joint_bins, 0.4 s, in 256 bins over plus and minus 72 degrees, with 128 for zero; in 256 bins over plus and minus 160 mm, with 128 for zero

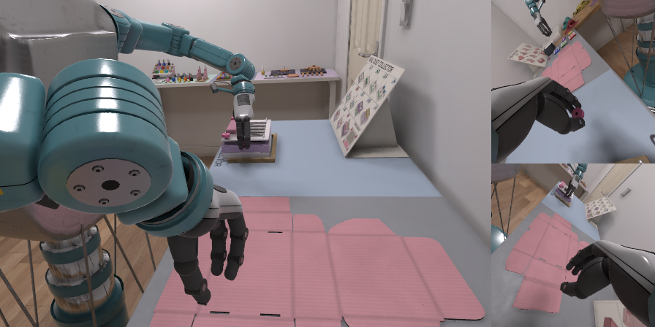R joints 76 79 -76 105 114 -59 -54, 432 -334 166, 0 0 -100, 34 94 0, 26, tips 15 26 124, 24 67 126, 6 67 125. L joints 63 79 -76 112 109 -49 -59, 384 297 96, 0 -1 -100, -22 98 -1, 18, tips 14 -28 125, 24 -61 126, 7 -61 125. Torso joints 299. Base. Camera 514 -613 418, -13 91 -39, 99 11 -6

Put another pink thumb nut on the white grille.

128 128 128 128 128 128 128 70 128 128 128 128 128 128 128 128 128 130 127 136 97 145 109 105 7 128 128 128 128 128 128 128 128 128 128 128 128 128
